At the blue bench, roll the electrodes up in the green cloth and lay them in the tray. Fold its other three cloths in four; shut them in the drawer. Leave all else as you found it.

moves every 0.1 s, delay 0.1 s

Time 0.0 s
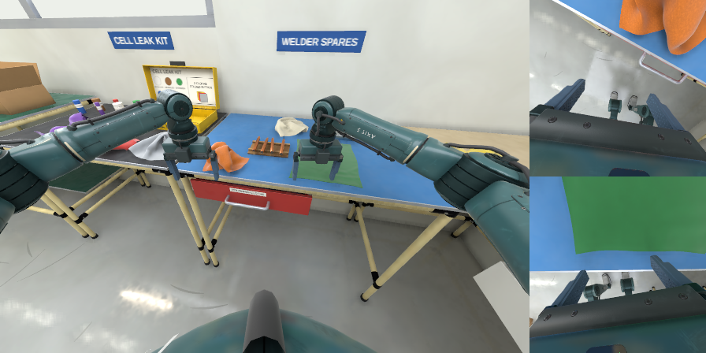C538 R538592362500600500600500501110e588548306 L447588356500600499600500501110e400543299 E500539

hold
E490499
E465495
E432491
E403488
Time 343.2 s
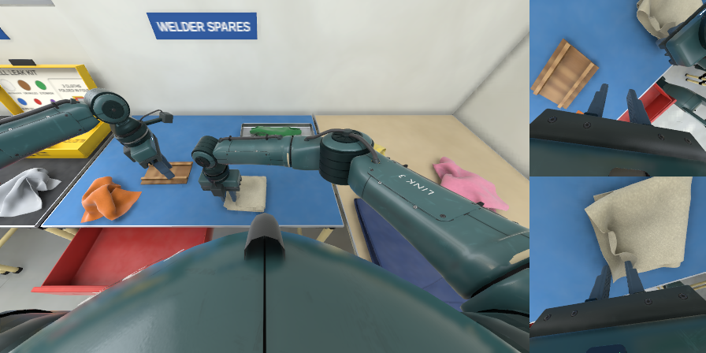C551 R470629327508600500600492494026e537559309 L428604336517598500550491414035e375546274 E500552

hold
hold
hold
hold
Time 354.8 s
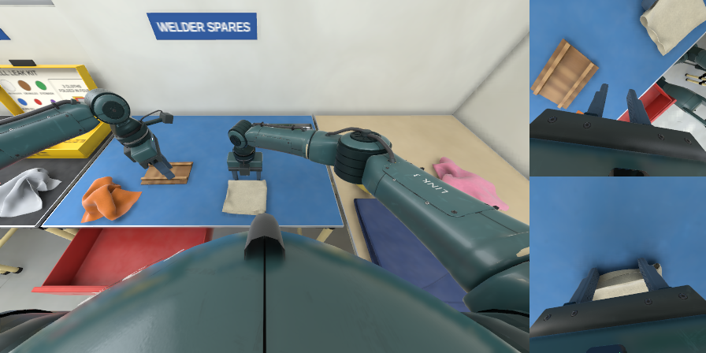C551 R483633350500600501600500500070e545560310 L428604336517598500550491414035e375546274 E500552

R500500497
R500500495
R500500492
R500500489
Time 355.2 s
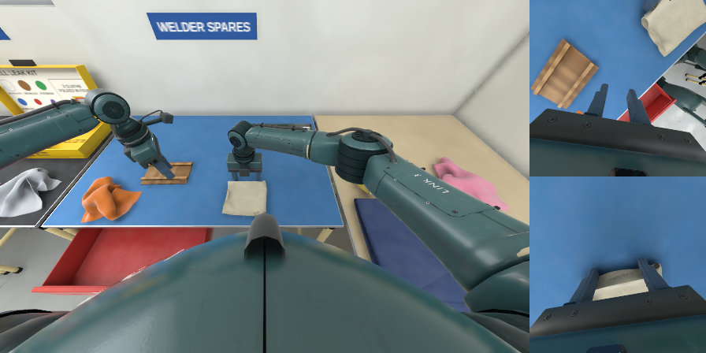C551 R483633349500600500600500500070e546560310 L428604336517598500550491414035e375546274 E500552

R500500488
R500500488
R499500488
R500500488
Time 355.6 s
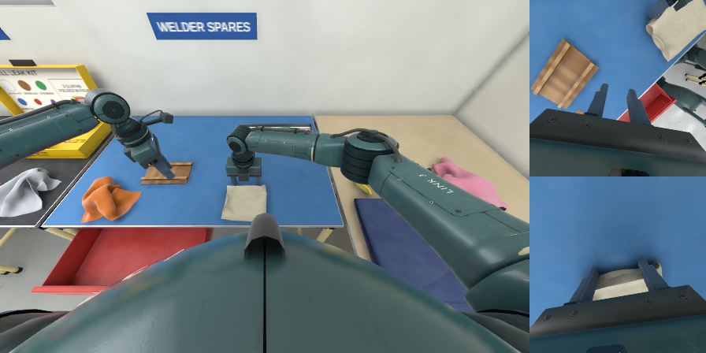C551 R483633343500600501600500500070e549561310 L428604336517598500550491414035e375546274 E500552

R500500488
R499500488
R499500488e504498501
R500500488
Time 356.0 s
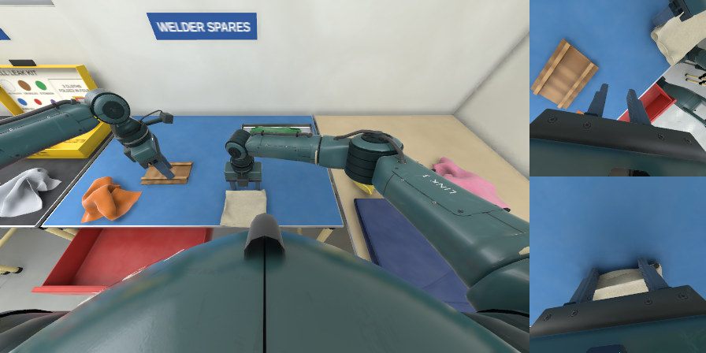C551 R483633338500600500600500501070e551561310 L428604336517598500550491414035e375546274 E500552

R500500489
R500500490
R499500493
hold
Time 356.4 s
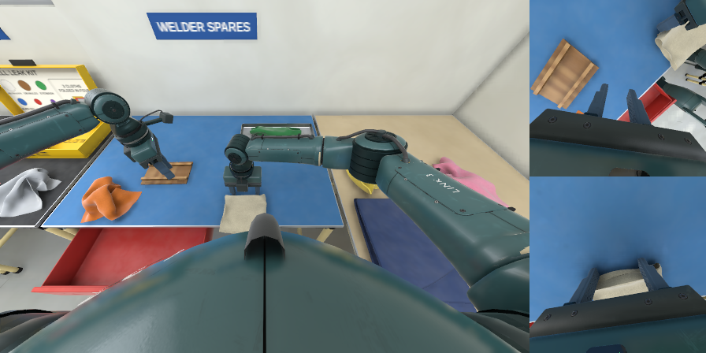C551 R483633334500600500600500500070e553561311 L428604336517598500550491414035e375546274 E500552

R501497506
R503492514
R505479516
R508469513500499501497
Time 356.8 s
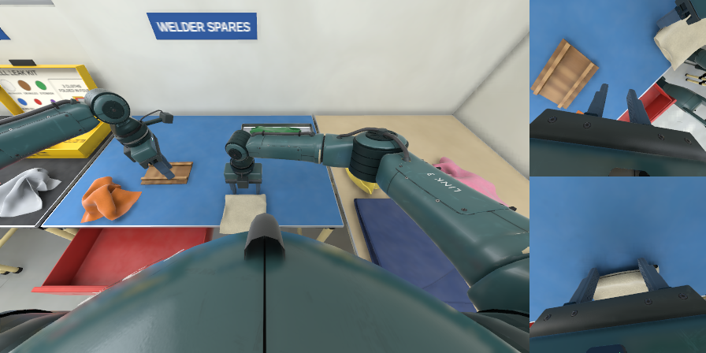C551 R484629338500600500600500500070e553559311 L428604336517598500550491414035e375546274 E500552

R512470508501496502497
R514478503502492503496
R515483501502489505500e525489502
R515485500502487506497
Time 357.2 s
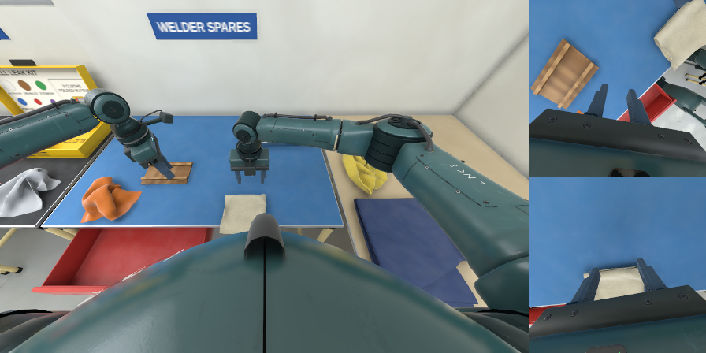C551 R489619340496600502600504509065e560555313 L428604336517598500550491414035e375546274 E500552

R517488499503486506500
R518489499503486506500
R519490499502486506500
R519491498502485505495
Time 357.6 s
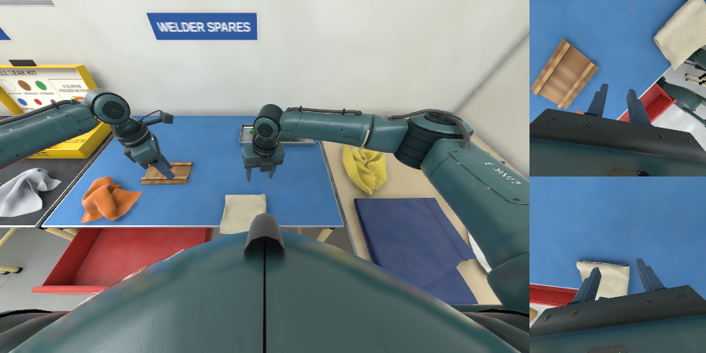C551 R496614340486599504595512529062e572552312 L428604336517598500550491414035e375546274 E500552

R519492497503485505500
R519493497503486506497
R520494497502486506500
R520495497502486506497
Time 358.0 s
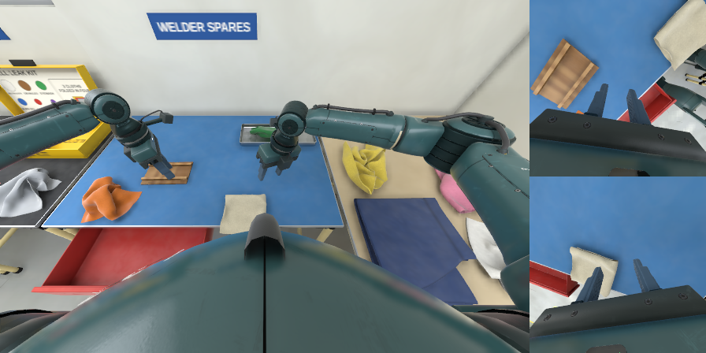C551 R504611338477597504585518550054e585552308 L428604336517598500550491414035e375546274 E500552

R518496496502486506500
R517497496503486506500
R515498496504487506500
R514499496504488506497
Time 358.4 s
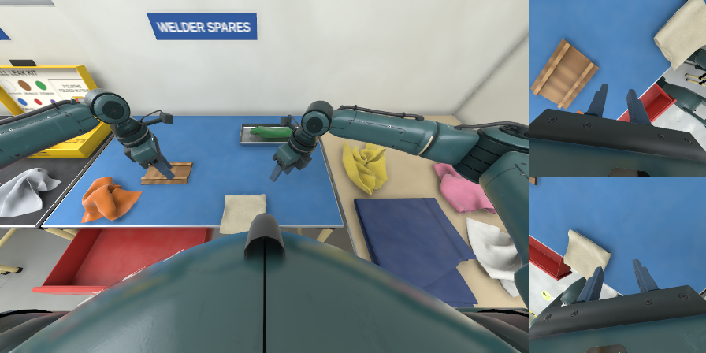C551 R512609337467595502571523567051e596552303 L428604336517598500550491414035e375546274 E500552

R514499495505489507500
R514499496507489509500e523501482 L501500499500500500503
R513499495508490509500 L506500496501503500500
R512500493508490509500 L511501492503506500503
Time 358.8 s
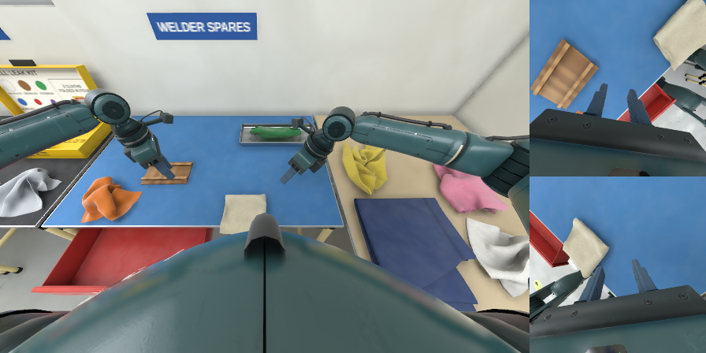C551 R518608335455589504554524581048e608554294 L429604335517598500548492413038e375547274 E500552

R511499492508490509500 L518502488506509500500
R511499491507490509496 L523502484507511500500
R512499490508490509500 L526502482507512499500
R511500489508490509496 L527503482507513499505
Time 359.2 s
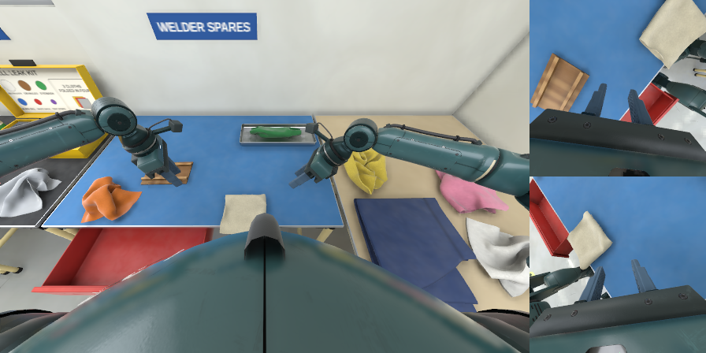C551 R523608331444583506540521589044e614555287 L437605330518598506537499407039e375547273 E500552

R511500488508490509500 L527504482508513500500
R510500488507490509500 L526504482508512500500
R510500487507490509500 L525505482507510500500
R510500487508490509500 L525506482506507500500
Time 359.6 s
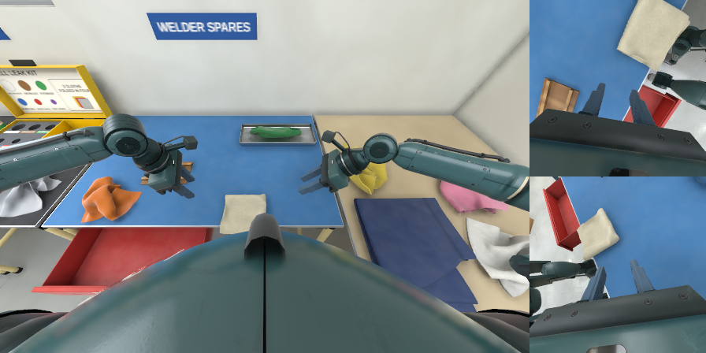C551 R527608326432573506524515596044e621556277 L448606322520597514519510402044e375549272 E500552

R509501486508490509497 L525507482505504500500
R509502485508490509500 L525507482505503501503
R508502486507491508500 L524508483505504501500
R507501488506492507500 L524510483505504501500e511509514
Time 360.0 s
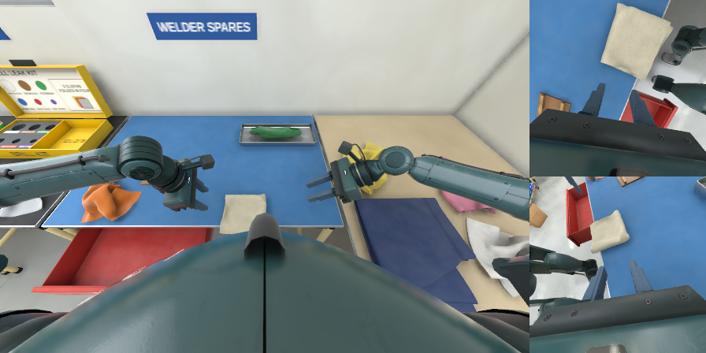C551 R531608320422563503508505600041e626557268 L459609314520596521512518402047e377552275 E500552

R504501491504494505500 L524512482505504501500
R503501493503496504500 L524511483506504500500
L524512483505504500500
R501500499501499501500 L523513483505503501500
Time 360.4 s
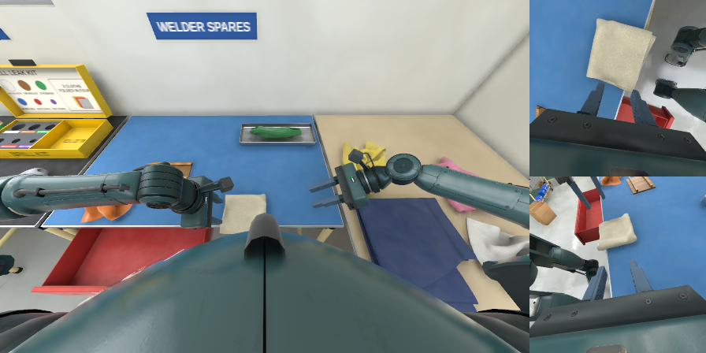C551 R533609316418557500500500600041e628557263 L469614307520594527506526404047e383557281 E500552

L521513485505503501500
L518511487504503501500
L514509489503502500500
L510506493502501500500
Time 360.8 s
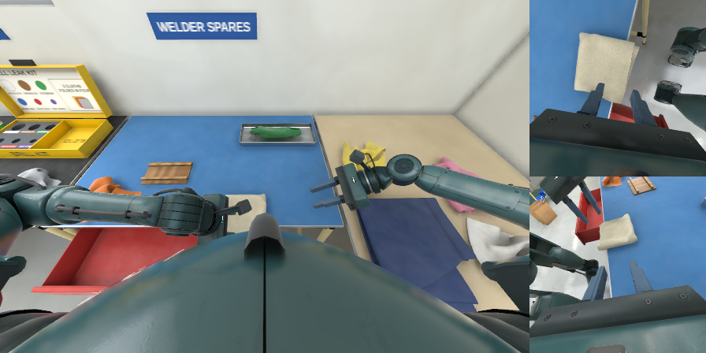C551 R533609316418557500500499600041e628557263 L477619301520592532502533405047e391566286 E500552

R499500500 L505503496501501500500
hold
hold
hold
L501503501501500500500
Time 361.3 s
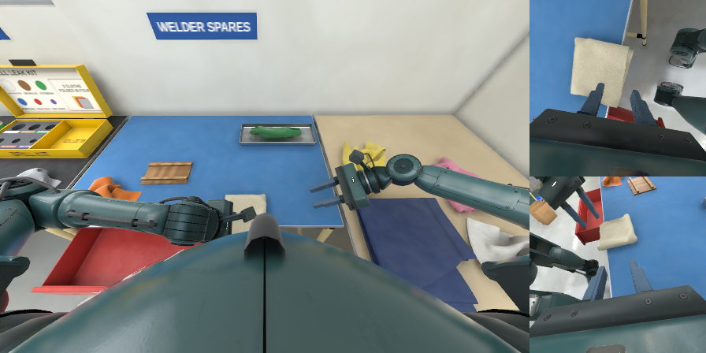C551 R533609316418557500500499600041e628558263 L479620300521592533501534406047e393568287 E500552

L501507501502500500500
L502511500504500500500
L503513500505500500500
L503514501505500500500
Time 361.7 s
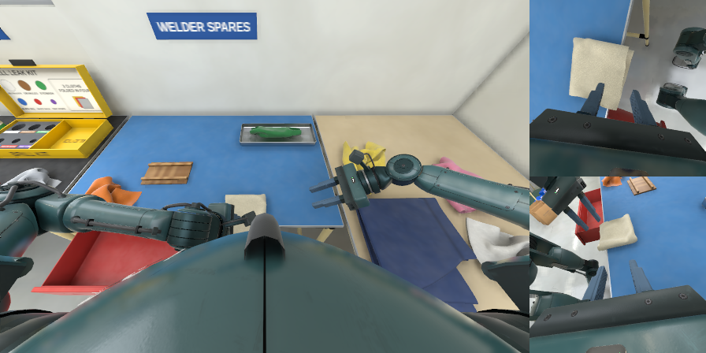C551 R533609316418557500500499600041e628558263 L480624300521590537501538408047e394570287 E500552

L502515501505500500500
L501515501506500500500
L500514501506500500500
L500513501505500500500
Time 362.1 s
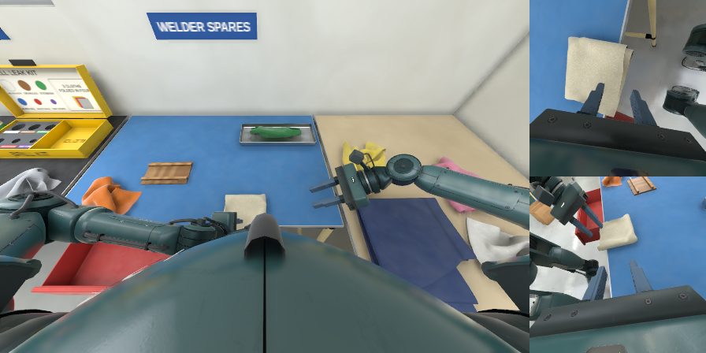C551 R533609316418557500500499600041e628558263 L481630300520587545501545411047e395575285 E500552

L500512501505500500500
L500509501504500500500
L500505501502500500500
L500503500501500500500
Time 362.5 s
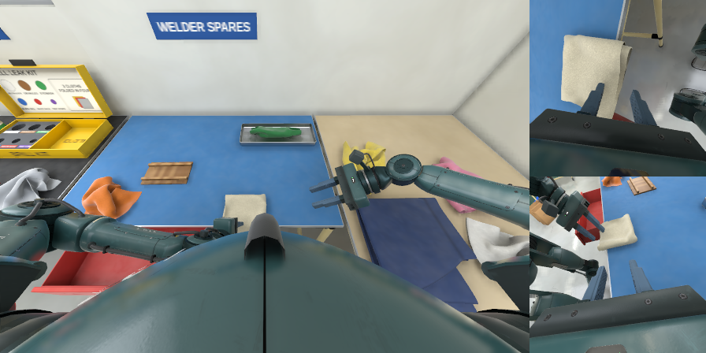C551 R533609316418557500500499600041e628558263 L481634301520584550500551414047e396578282 E500552

L500501500
hold
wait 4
L500499501
hold
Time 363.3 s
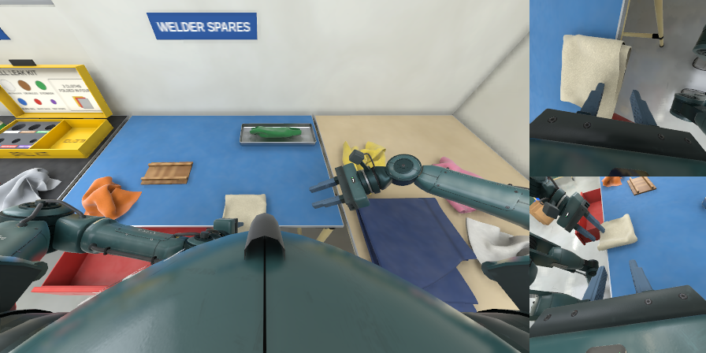C551 R533609316418557500500499600041e628558263 L481635301520584550500551414047e396579282 E500552

hold
hold
L500501501500500500497
L500502502
L500502502500500500493
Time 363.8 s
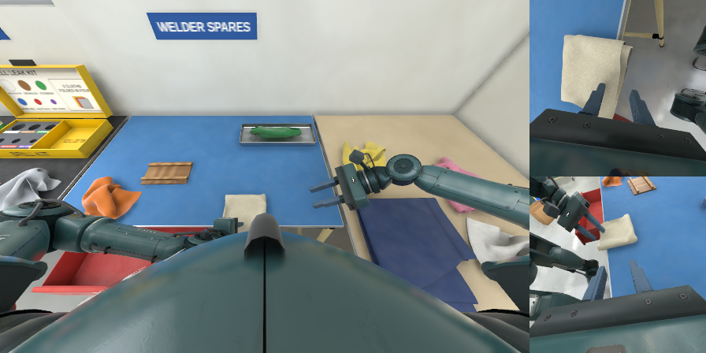C551 R533609316418557500500499600041e628558263 L481635301520584550500551414044e396578282 E500552

L500500503500500500485
L500499504
L499498504500500500492
L499497504e500495504
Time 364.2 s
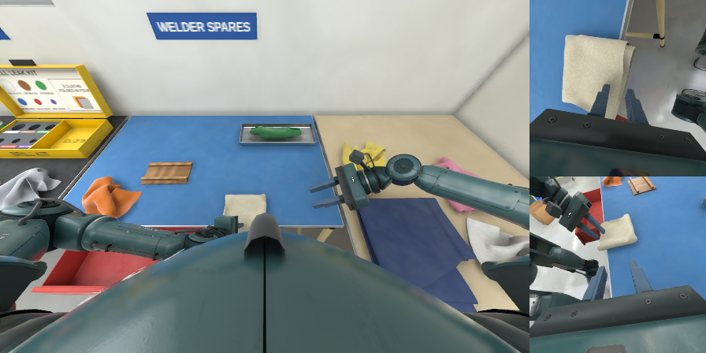C551 R533609316418557500500499600041e628558263 L481635303520584551501552414025e396578282 E500552

L500496503500500500493
L501496503
L501496504500500500493
L500497504500500500495
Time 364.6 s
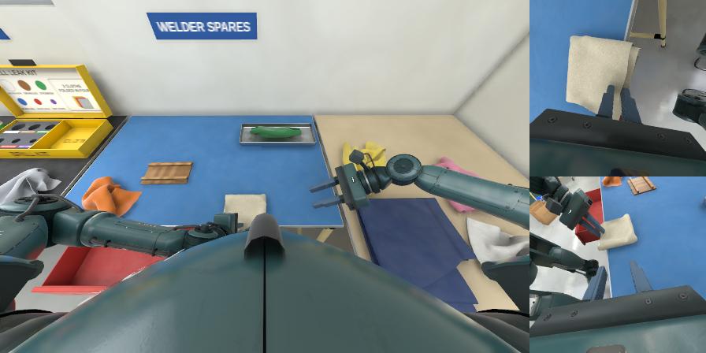C551 R533609316418557500500499600041e628558263 L481633304520584551501552414010e395576284 E500552

L500497503500500500495
hold
L500498501
hold
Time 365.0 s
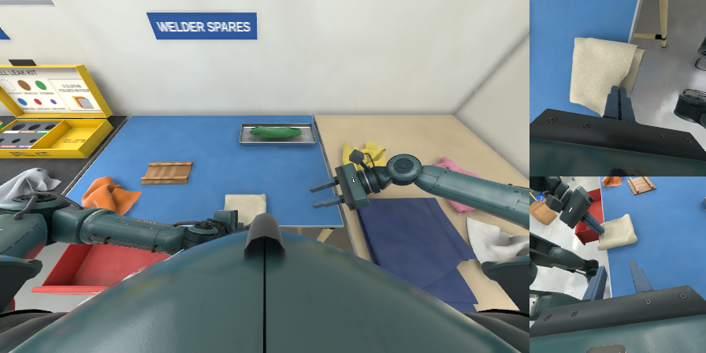C551 R533609316418557500500499600041e628558263 L481632305520584551501552414002e395576284 E500552

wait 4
L500497501498500500500
L500494502496500500500
L500490503494500500500
L500488503492500500500
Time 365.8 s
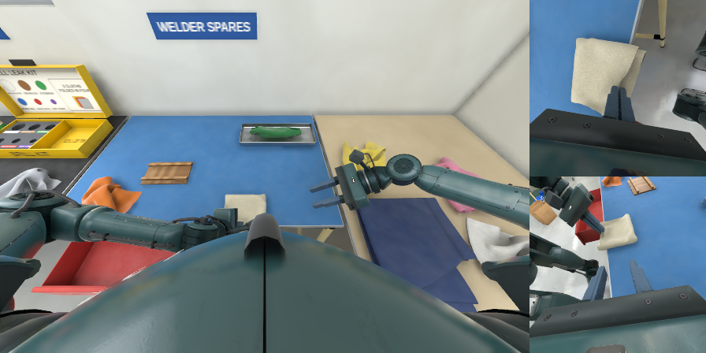C551 R533609316418557500500499600041e628558263 L481630306520586547501548412002e395573286 E500552

L500486503492500500500
L500487503492500500500
L500488503492500500500
L500490504493500500500
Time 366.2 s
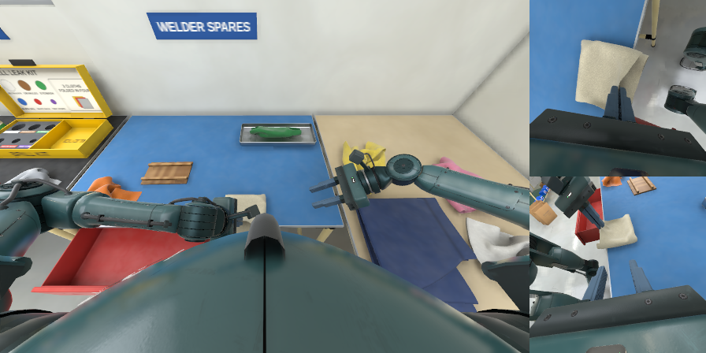C551 R533609316418557500500499600041e628558263 L481625307520590538501539408002e395570288 E500552

L500492503495500500500
L500494501496500500500
hold
hold
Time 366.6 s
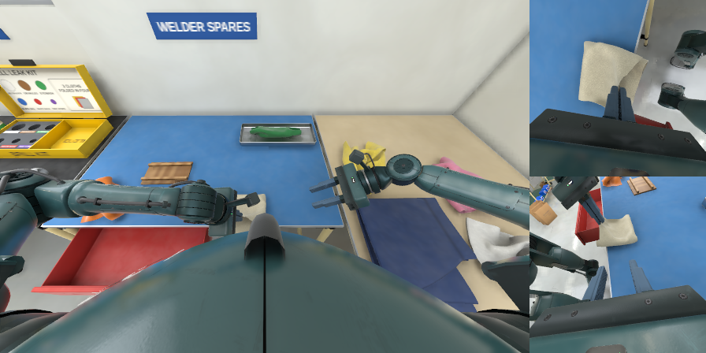C551 R533609316418557500500499600041e628558263 L481621308521593531501531405002e394566290 E500552

hold
hold
hold
hold
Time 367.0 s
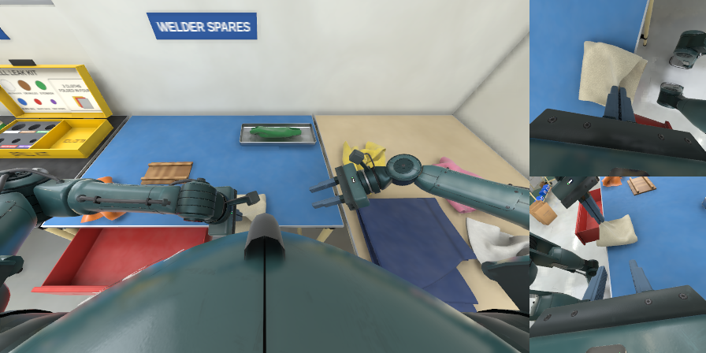C551 R533609316418557500500499600041e628558263 L481621308521593530501531405002e394566290 E500552

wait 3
L500502499502501500500
L500505499505501500500
L500508498508500500500
L500509497511500500500
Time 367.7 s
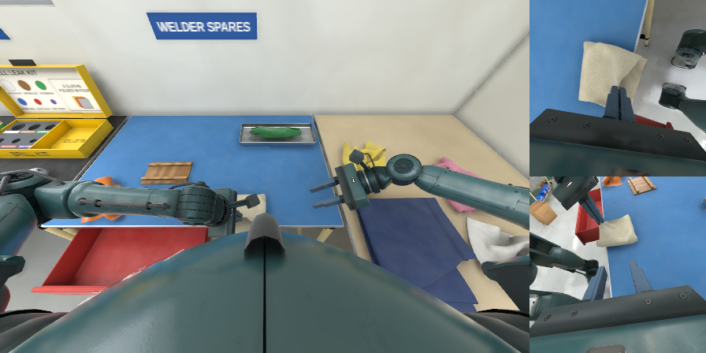C551 R533609316418557500500499600041e628558263 L481622308521592533500534406002e394567289 E500552

L500510496512500499500
L500510495512500499500
L499509496510500499500
L500507497509500500500e501508495
